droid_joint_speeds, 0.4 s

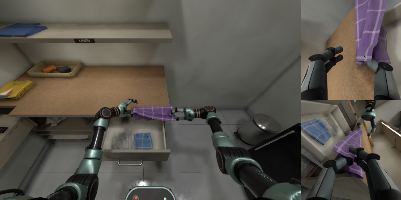R joints 29 13 46 86 -87 -79, 573 -144 823, 14 95 -28, 46 19 87, 0, tips 0 1 144, 12 3 146, -12 5 148. L joints 11 2 87 51 -56 -33, 627 106 848, 63 -62 -47, -59 1 -81, 38, tips 0 28 146, 12 -27 146, -12 -27 146. Torso joints 705. Base. Head 0 48. Camera 133 0 1465, 67 0 -74, 0 -100 0

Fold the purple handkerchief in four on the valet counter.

[0.00, 0.00, 0.00, 0.00, 0.00, 0.00, 1.00, 0.000, 0.000, 0.000, 0.000, 0.000, 0.000, 0.000, 0.000, 0.000, 0.00, 0.09, 0.00, 0.09, 0.00, -0.01, 0.70, 0.000, 0.000, 0.000, 0.000, 0.000, 0.000, 0.000, 0.000, 0.000, 0.000, 0.000, 0.000, 0.000, 0.00, 0.00]
